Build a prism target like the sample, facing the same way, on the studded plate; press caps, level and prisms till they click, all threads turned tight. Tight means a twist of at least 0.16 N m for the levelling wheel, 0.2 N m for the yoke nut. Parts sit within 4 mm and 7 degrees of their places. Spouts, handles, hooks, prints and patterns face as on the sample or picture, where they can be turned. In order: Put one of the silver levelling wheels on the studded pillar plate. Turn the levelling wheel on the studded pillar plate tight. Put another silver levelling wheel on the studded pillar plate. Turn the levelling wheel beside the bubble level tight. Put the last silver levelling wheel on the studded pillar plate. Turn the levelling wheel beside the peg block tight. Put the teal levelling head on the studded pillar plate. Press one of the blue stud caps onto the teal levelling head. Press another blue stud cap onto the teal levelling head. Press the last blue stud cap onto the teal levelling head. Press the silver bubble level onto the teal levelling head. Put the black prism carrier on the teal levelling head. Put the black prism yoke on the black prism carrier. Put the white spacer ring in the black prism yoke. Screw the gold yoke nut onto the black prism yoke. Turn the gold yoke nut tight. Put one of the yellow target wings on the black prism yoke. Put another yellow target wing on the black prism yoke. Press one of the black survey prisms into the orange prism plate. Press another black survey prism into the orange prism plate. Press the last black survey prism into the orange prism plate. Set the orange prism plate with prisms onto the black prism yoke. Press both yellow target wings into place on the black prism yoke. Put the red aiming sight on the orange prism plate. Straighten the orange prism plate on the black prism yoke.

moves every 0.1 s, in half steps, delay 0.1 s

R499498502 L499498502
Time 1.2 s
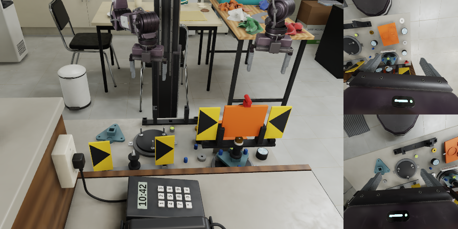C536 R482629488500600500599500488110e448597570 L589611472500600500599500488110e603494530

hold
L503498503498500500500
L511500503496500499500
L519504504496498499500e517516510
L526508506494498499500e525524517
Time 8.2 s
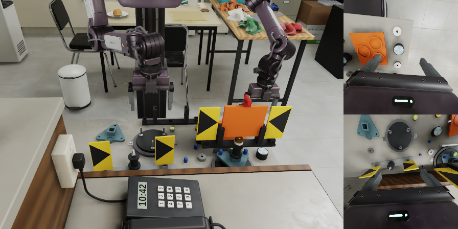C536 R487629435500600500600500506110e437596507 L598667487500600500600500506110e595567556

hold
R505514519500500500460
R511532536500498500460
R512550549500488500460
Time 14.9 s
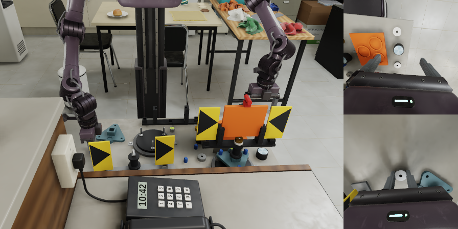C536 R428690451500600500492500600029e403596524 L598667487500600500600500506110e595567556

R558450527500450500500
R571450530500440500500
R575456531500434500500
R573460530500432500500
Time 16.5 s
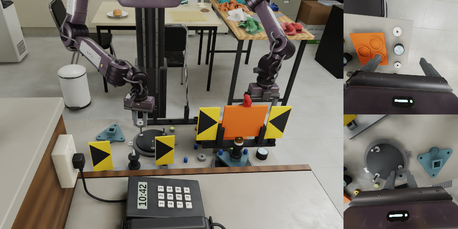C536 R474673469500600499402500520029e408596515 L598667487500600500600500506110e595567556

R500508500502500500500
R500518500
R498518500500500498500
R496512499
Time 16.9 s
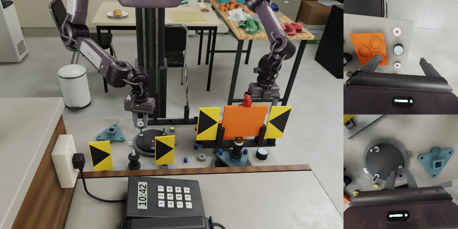C536 R474675469500600501402500520029e408596514 L598667487500600500600500506110e595567556

R496506501
hold
hold
hold
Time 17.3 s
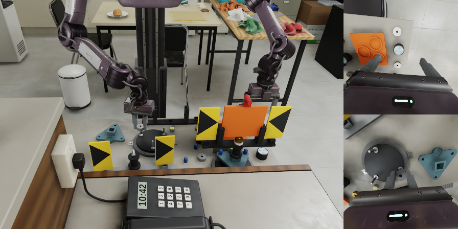C536 R474677469500600500402500520029e407596513 L598667487500600500600500506110e595567556

hold
R500512502
R500524502
R499526502
R499524502
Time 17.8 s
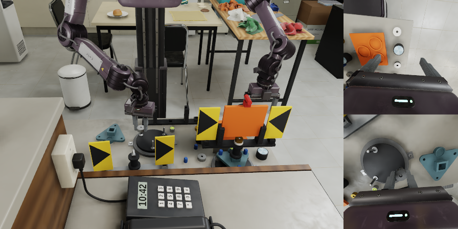C536 R474679469500600500402500520029e407595512 L598667487500600500600500506110e595567556

R496518501
R496512501
R499506502
hold
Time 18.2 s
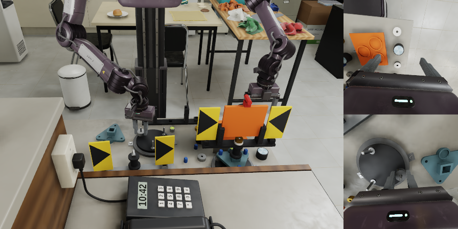C536 R474684469500600500402500520030e406595510 L598667487500600500600500506110e595567556

hold
R499504502500524500500
R499504502500552500500
R499504502502578500500
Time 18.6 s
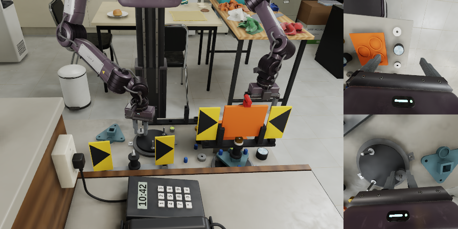C536 R474684469500600500404500527029e407595511 L598667487500600500600500506110e595567556

R499504502502596500500
R499504502500604500500
R499504502500606500500
R499504502501606498500
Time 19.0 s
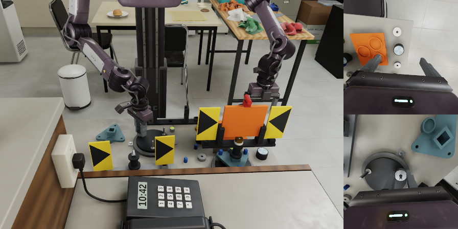C536 R474684469500600500442500582029e410597521 L598667487500600500600500506110e595567556

R500504502501606498500
R500504500502606500500
R500504500500606500500
R500504500500606498500
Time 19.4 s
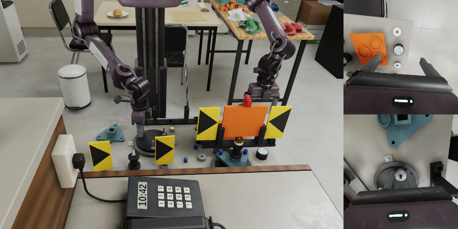C536 R474684469500600500519500598029e415598530 L598667487500600500600500506110e595567556

R500504500501606498500
R500504500502606500500
R500504500500606498500e545500524
R500504500500608498500
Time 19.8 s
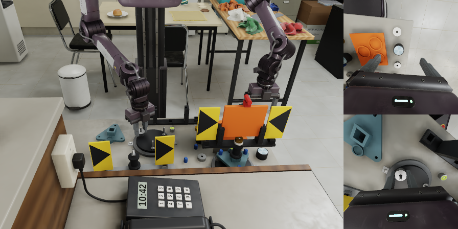C536 R474684469500600500584500555029e421598535 L598667487500600500600500506110e595567556

R498504499500608498500
R498504499500606498500
R498504499500598500500
R498504500500562500500
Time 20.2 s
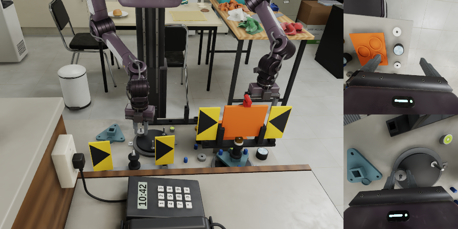C536 R474684469500600500597500477029e432598540 L598667487500600500600500506110e595568556

R498504500500522498500
hold
hold
R498504500500500500515
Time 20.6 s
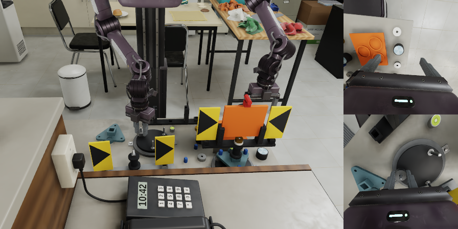C536 R474684469500600500588500452029e436597541 L598667487500600500600500506110e595568556

hold
hold
hold
hold
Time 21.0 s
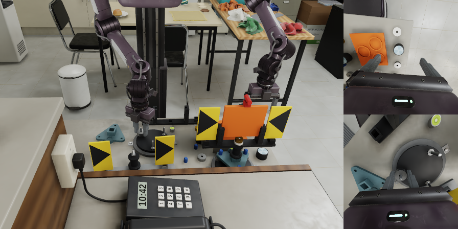C536 R474684469500600500588500452041e436597540 L598667487500600500600500506110e595568556

hold
R499498502500496498500
R499500502500476498500
R498500500500450500500
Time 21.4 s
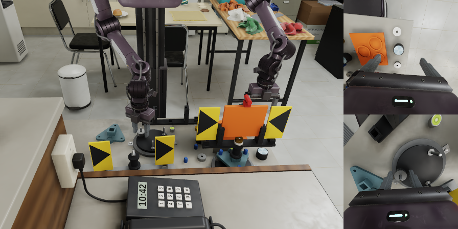C536 R474684469500600500588500453044e436597541 L598667487500600500600500506110e595567556

R498498499500424500500
R496498501500404500500
R497500503500398498500
R499500502500396498500
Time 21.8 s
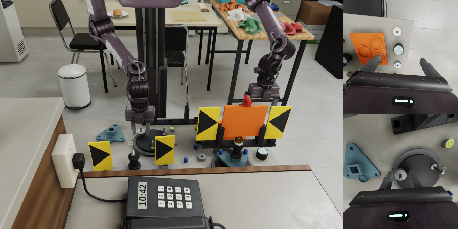C536 R474684468500600500600500506044e428598538 L598667487500600500600500506110e595568556

R500498502500396498500
R499500502500396500500
R498500500500398500500
R498500500500398498500
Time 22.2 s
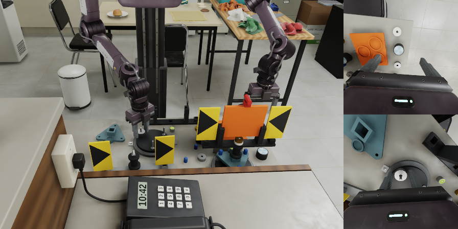C536 R474684469500600500564500577044e420599534 L598667487500600500600500506110e595567556

R499498502500396498500
R499498502500396500500
R498500500500396500500
R498500500500398498500
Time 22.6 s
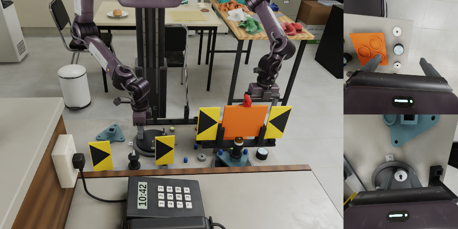C536 R474684469500600500488500599044e413598527 L598667487500600500600500506110e595567556

R499500502500396498500
R499500502500396500500
R499498502500398500500e488490449
R500498502502398500500
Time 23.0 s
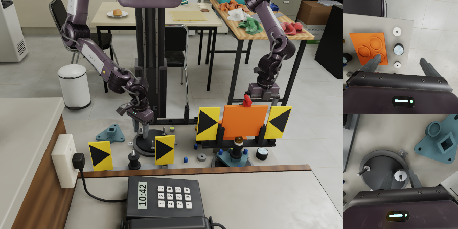C536 R474684469500600499426500568044e408597516 L598667487500600500600500506110e595567556

R499500502502396500500
R498498500500396498500
R498498500500396500500e491480445
R498500500500398500500
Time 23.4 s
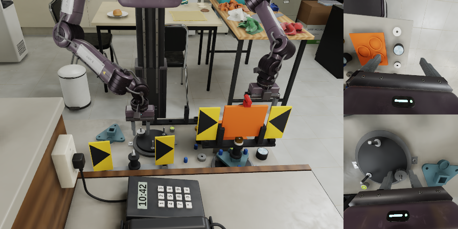C536 R474684469500600500401500483044e405593503 L598667487500600500600500506110e595567556

R499500502500398500500
R499498502500396498500
R500498502500396498500
R498498500500396500500e508476457
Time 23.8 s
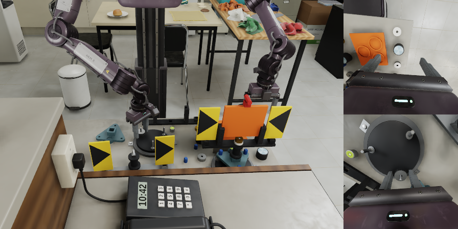C536 R474684469500600500444500417044e404587491 L598667487500600500600500506110e595567556

R498498500500396500500
R499500502500404500500
R500500502500442500500
R500498502500480500500
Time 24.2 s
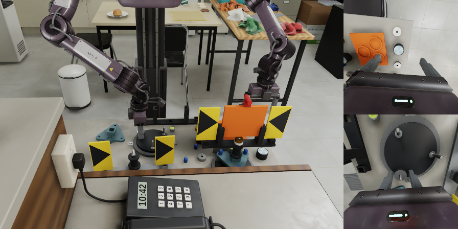C536 R474684469500600500519500402044e406581481 L598667487500600500600500506110e595567556

hold
hold
R499500502502502500460
R499500502502500500460
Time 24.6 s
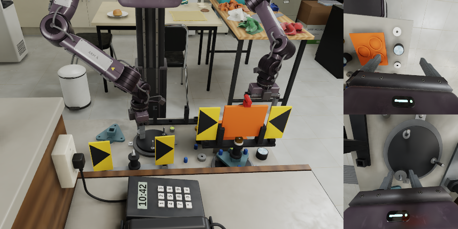C536 R474684469500600500528500404044e406581480 L598667487500600500600500506110e595567556

R498500500500500500460
R498498500498500500460
R498498500498500499470
hold
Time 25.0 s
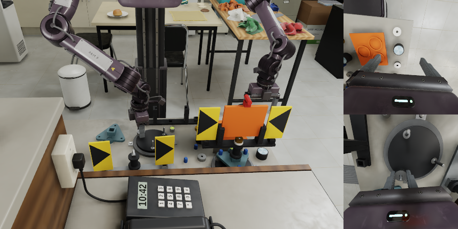C536 R474684469500600500528500404030e406581480 L598667487500600500600500506110e595567556

R498498500500506500500
R498498500500526500500
R498498500500550500500
R498498500500576500500
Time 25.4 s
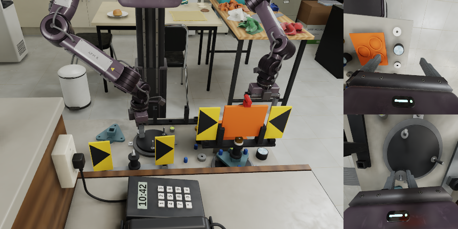C536 R474684469500600500523500403029e406581481 L598667487500600500600500506110e595567556

R498498500500596500500e494528545
R498498500500604500500
R498498500500606500500
R498498500500606500500
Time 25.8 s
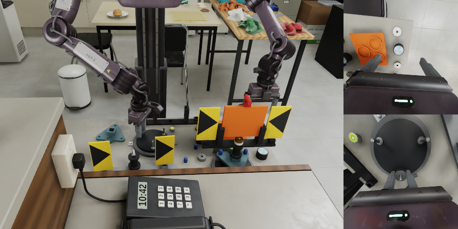C536 R474684469500600500453500412029e404587490 L598667487500600500600500506110e595567556

R498498500500606500500e507526556
R498498500500606500500
R498498500500604500500
R498498500500604500500
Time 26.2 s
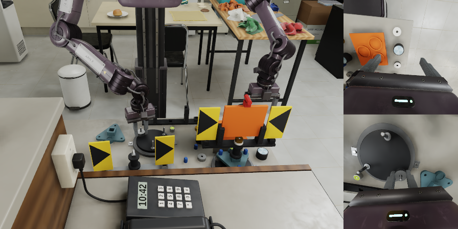C536 R474684469500600500403500475029e405592502 L598667487500600500600500506110e595567556

R498498500500606500500
R498498500500606500500e523518562
R498498500502604500500
R498498500502604500500
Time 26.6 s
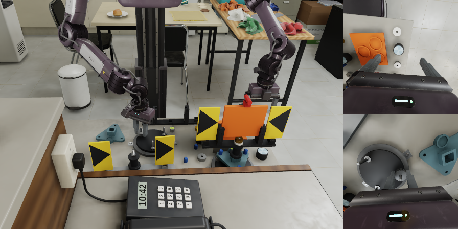C536 R474685469500600500416500554029e408596515 L598667487500600500600500506110e595567556

R498498500502604500500
R498498500502604500500
R498498500502604500500
R498498500502606500500
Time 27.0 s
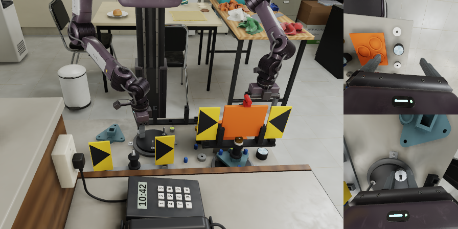C536 R474685469500600500481500598029e413598526 L598667487500600500600500506110e595567556

R498500500502606500500
R498500500502604500500
R498500500501604498500
R498500500500606498500
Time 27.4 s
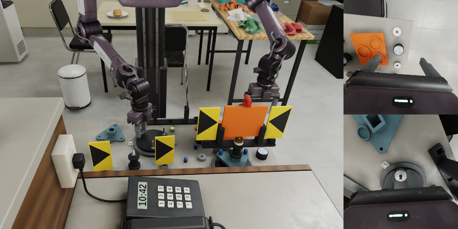C536 R474685469500600500559500581029e419598533 L598667487500600500600500506110e595567556

R498500500500606500500
R498500500501604498500
R498500500500604498500
R498500500500604500500
